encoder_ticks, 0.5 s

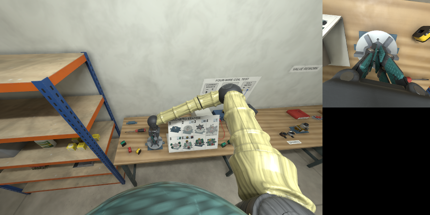R joints 90 32 59 110 78 62 -81, 627 -68 86, 0 0 -100, 32 95 0, 8. Torso joints 848. Base. Camera 132 -18 884, 73 -15 -66, -21 -98 0
3067,2417,2725,3301,2935,2749,1130,8,848,0,0,2048

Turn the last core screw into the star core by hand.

3025,2447,2774,3317,2905,2789,1796,0,847,0,0,2048
